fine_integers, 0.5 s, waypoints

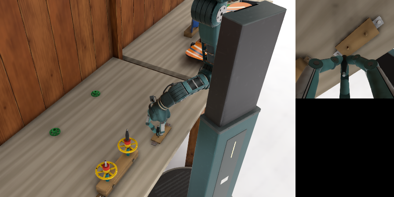R 103 187 868, 0 0 -100, -72 -70 -1, 8, tips 0 -13 152, 10 6 152, -11 6 152. Base. Camera -664 793 1855, 63 -45 -63, -57 -82 1
10255,18737,86767,-28907,12189,-42,797,0,-1321,15205,985,569,15232,-1063,614,15181,0,0,0

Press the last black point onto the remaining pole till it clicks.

2567,28572,94217,-28909,12368,-105,2416,0,1226,13652,-2213,-1230,12633,1986,-1136,12733,10,0,-4
